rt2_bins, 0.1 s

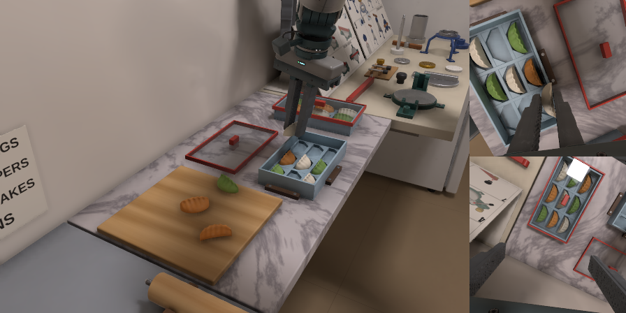R 611 -409 225, 0 0 -100, 0 100 0, 128. L 566 -174 70, 11 -7 -99, 84 -52 13, 19. Camera 533 654 473, 17 -85 -50, -98 -20 0

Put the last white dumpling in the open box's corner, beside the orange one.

0 128 128 128 128 128 128 0 124 125 126 129 126 139 221
